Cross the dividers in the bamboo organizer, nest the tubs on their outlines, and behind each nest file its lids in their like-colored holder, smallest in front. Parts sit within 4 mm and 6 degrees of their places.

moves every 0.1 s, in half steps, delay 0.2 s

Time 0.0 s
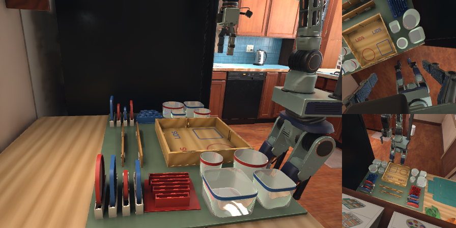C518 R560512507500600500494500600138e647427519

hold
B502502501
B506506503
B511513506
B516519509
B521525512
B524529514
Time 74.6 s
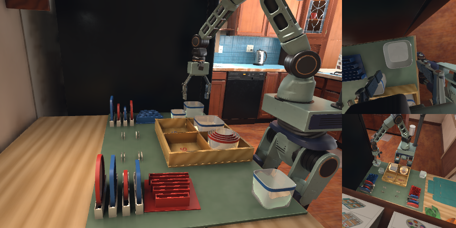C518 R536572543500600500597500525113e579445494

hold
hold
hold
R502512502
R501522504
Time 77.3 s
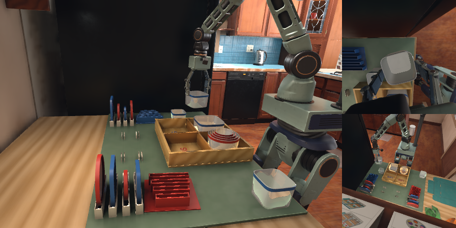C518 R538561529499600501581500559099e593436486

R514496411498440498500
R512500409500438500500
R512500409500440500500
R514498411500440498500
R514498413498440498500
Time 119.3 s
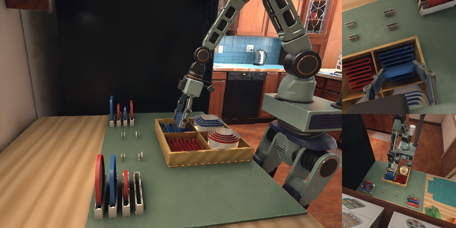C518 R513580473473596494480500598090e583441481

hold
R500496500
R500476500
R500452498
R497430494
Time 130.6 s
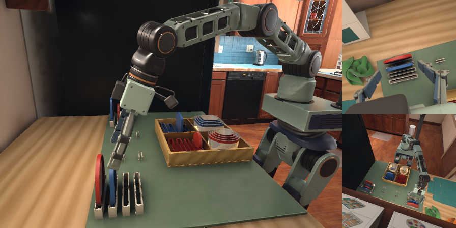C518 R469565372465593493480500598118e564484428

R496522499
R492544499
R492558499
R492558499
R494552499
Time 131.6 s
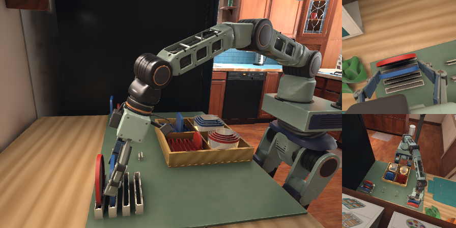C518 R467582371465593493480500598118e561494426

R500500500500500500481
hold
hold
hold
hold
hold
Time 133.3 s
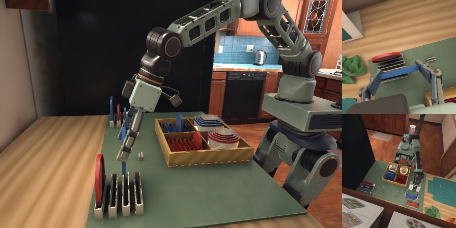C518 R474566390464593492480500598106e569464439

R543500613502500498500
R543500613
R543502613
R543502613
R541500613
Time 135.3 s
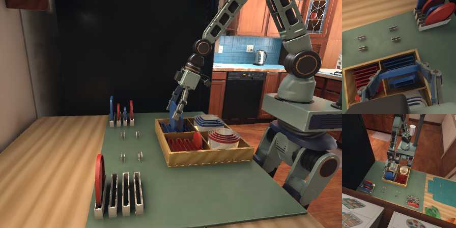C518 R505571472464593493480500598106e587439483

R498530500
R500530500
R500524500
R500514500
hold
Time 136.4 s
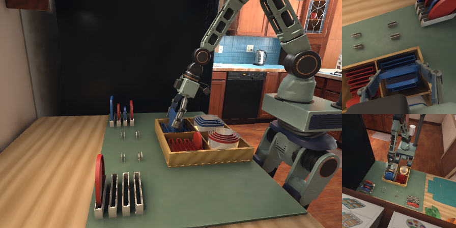C518 R505579472464593492480501598115e581442484

hold
hold
R500496500
R500476500
R500454500
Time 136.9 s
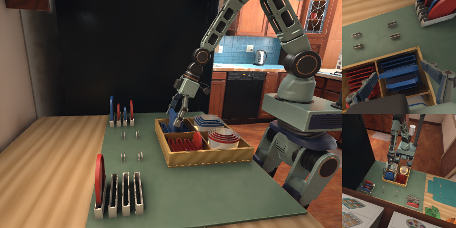C518 R505579471464593492480500598132e581442484

R499432494
R494422485
R483440461
R474466438500500502500
R462486412e481510461
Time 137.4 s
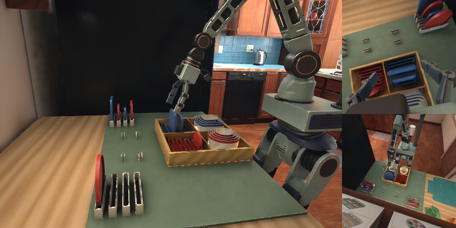C518 R504563468463593492480500598132e591436481

R454496393499500504500
R451502382499500504500
R451500382499500504500
R449500382499500504500
R449500384499500506500
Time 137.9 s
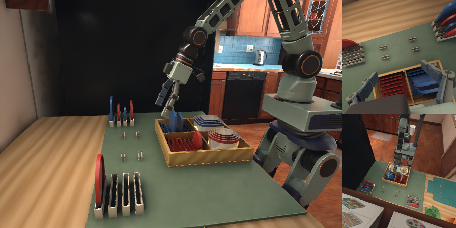C518 R490561436461592492480500598132e583441467

R451500382
R452500380499500506500
R449500382497500506500
R451500382497498506500
R449500384499498506500
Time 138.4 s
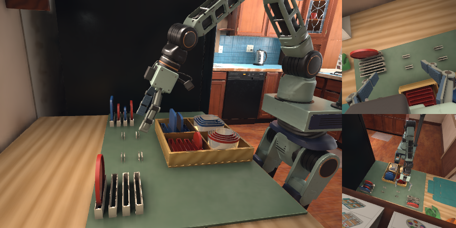C518 R477561406458590492480500598132e574453448

R451502382499500506500
R453502387497500506500
R455504399497500506500
R467506429
R482510457
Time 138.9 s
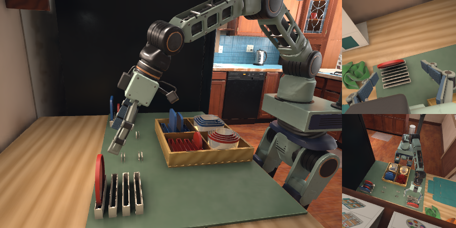C518 R465561376455589491480500598132e566476431

R489504480
R495502495
hold
hold
R496518499
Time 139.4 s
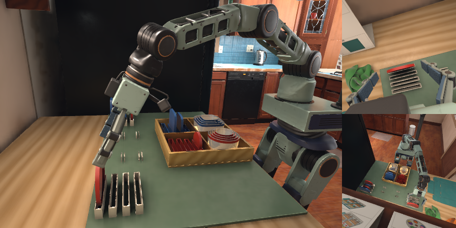C518 R462563370454589491480500598132e564484427

R494538499
R492552499
R492552499
R494552499
R496550499
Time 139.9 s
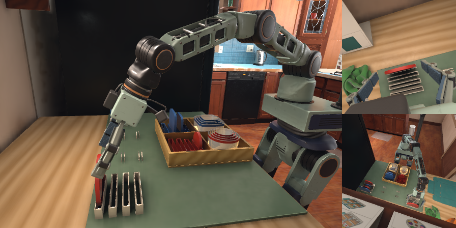C518 R460574370454589491480500598132e562490426

R496546499
R498536498
R498520498
hold
R500500500
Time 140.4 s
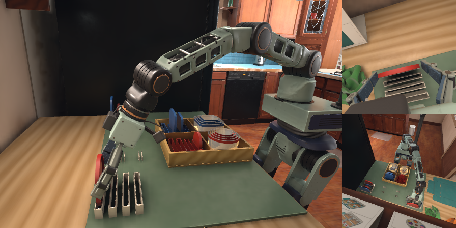C518 R460583370454588491480500598132e561497425

hold
R500500500500500500480
R500500500
hold
hold
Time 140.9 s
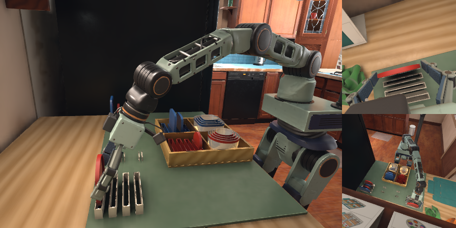C518 R460583370454588491480500598126e561497425

hold
hold
R500496500
R500480500
R502460502
R505442507
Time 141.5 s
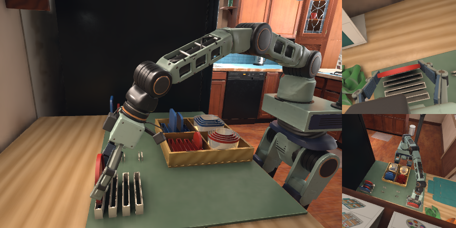C518 R460582370454588491480500598120e561495425

R512434516
R529442538
R548452563
R561466583
R570480594
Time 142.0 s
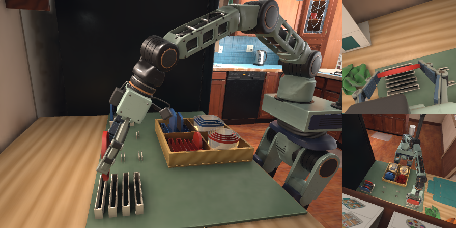C518 R466567377454588490480500598120e567474431

R571494599502500498500
R572500597
R574502597
R572502597502500498500
R571508599
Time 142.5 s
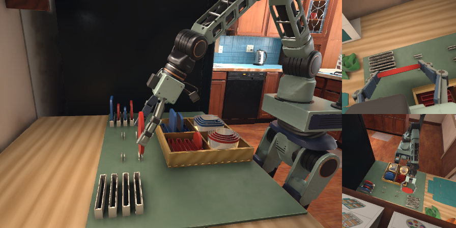C518 R485563403453588490480500598120e581450444

R570512596
R565522590
R556530576
R539536552
R521534527
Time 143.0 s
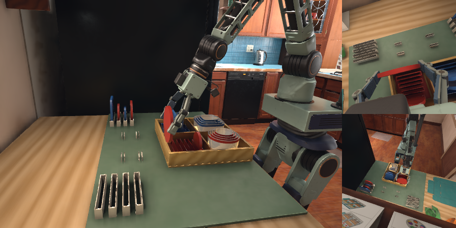C518 R504568428453588490479500598120e591440454

R507522509
R500508502
R500500500
hold
R500500500
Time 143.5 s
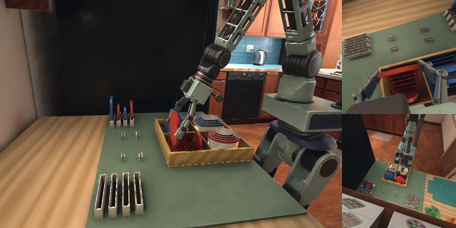C518 R506572431454588491479500598120e590440453

R500506500
R498514500
R498524500
R498530500
R498530500
R498524500
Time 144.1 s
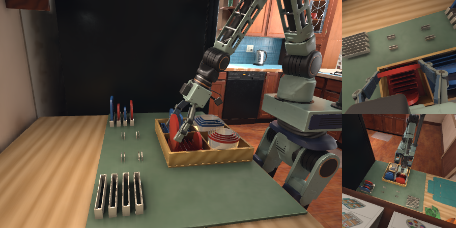C518 R506577431454588491479500598120e587443451

R498514498
hold
R500500500
hold
R500500500500500500509
R500502500
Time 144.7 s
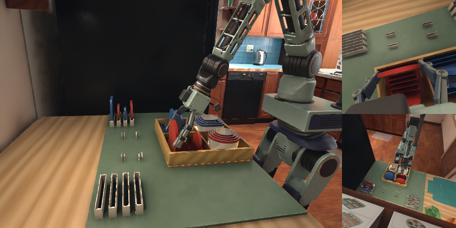C518 R506581431453588491480500598120e585445448

R500504500
hold
R500506500
hold
hold
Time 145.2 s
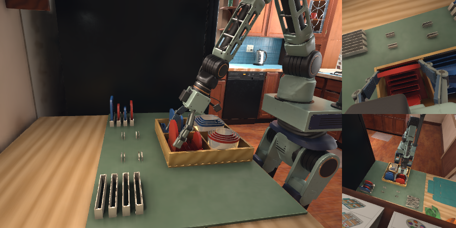C518 R506581431453588491480500598121e585445448

hold
R500502500500500500512
hold
hold
hold
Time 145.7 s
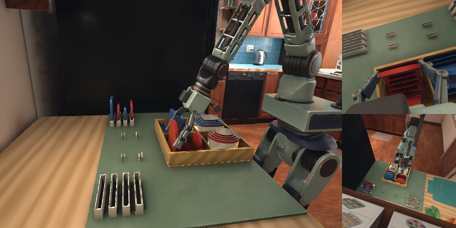C518 R506581431453588491480500598131e585445448

R500488500
R500468500
R500440502
R502412502
R495396509500500498500
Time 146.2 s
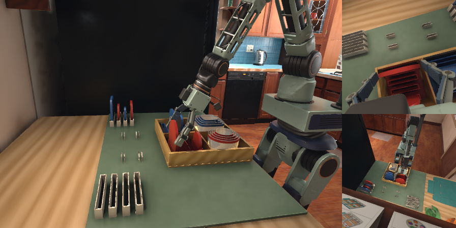C518 R506577431453588491480500598133e588442452

R487400522
R474422545501500496500
R459446565501500494500
R448470584501500492500
R440488597501500492500
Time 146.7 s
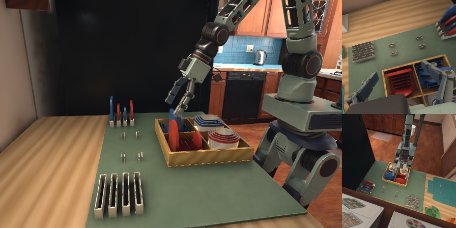C518 R502552438455589491480499598133e597434468

R437498605501500492500e454520558
R437502605501500492500
R435500606501500492500
R437500605501500492500
R437500605503502494500
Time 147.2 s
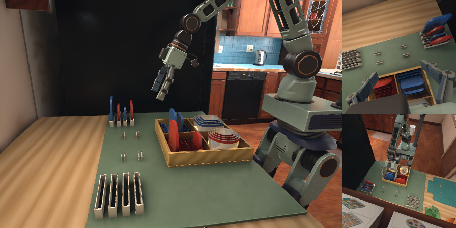C518 R486550466462592492479500598133e585440483

R437502606503502494500
R437504605503500492500
R437508605503500492500
R438516601501502494500
R443524595501502496500
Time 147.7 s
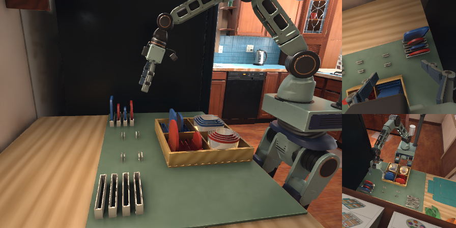C518 R467551498471595494479500598133e570453496

R454536574503500496500
R469548546
R485552520
R495546507
R498532502
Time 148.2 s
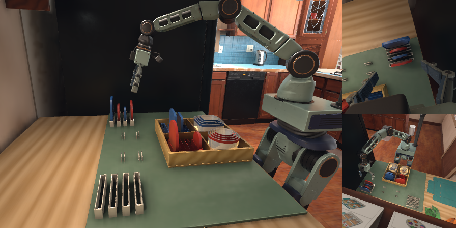C518 R457560514475597494480501598133e558471503

R500516498
R500504498
hold
hold
R496516497500502500484
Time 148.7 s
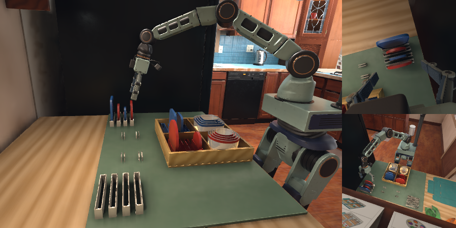C518 R457566515474596495480500598133e558472504

R494534497
R494548499
R494548501502500500500
R496548499
R496546497
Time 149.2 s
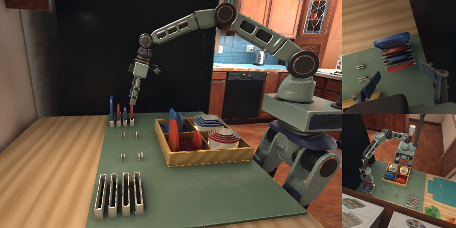C518 R456574514474596495481500598117e555477503

R496542499
R496534499
R498520498
hold
hold
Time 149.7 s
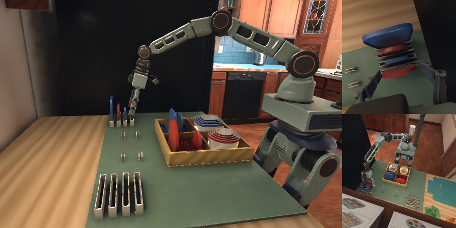C518 R454585514474596496481499598117e552482504

hold
R500500500500500500480
hold
hold
hold
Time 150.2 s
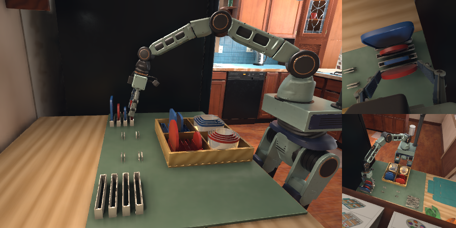C518 R454585514474596496481499598107e553482503

R500496500
R500476500
R500450500
R505418497500500500490
R510394489
